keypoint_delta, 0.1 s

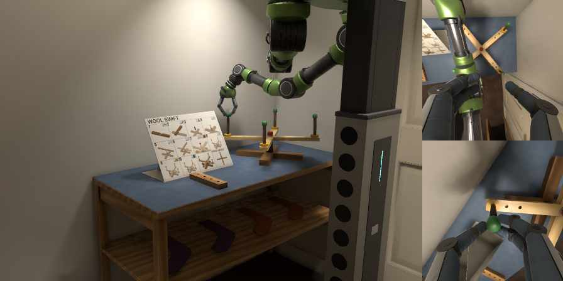R 93 317 2149, 0 100 0, 99 0 -11, 15, tips 0 -17 145, 12 17 145, -12 14 146. L 394 -53 2008, 5 98 21, 86 -15 49, 43, tips 0 31 145, 12 -30 147, -12 -30 147. Base. Camera 1351, 0 21 98, 100 0 0

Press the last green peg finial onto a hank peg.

R500489501514500498485501501t500509497i500493498m500493497 L500500500496501499503500503t500500500i500500500m500500500 B500500500
